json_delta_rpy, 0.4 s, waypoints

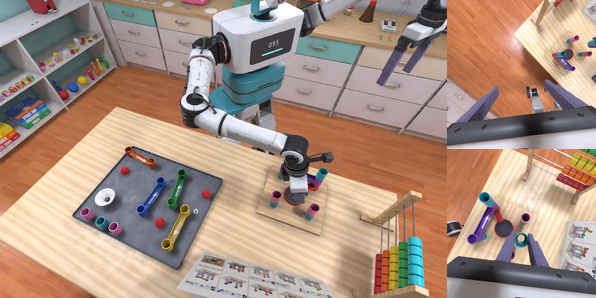R 603 -181 173, 17 23 -96, 79 -61 -1, 32. L 496 245 439, 0 0 -100, 0 -100 0, 128. Base. Camera 796 -585 899, -54 30 -78, 50 87 -2

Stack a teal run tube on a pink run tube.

{"right": {"position": {"x": 34.9, "y": 36.0, "z": -9.8}, "rotation": {"roll": 0.0, "pitch": -0.6, "yaw": -0.1}, "grip": 0.17}, "left": {"position": {"x": -0.2, "y": -0.1, "z": 0.0}, "rotation": {"roll": -0.1, "pitch": 0.0, "yaw": 0.0}}, "base": {"forward": 0.1, "left": 0.0, "turn_left": 0.0}}
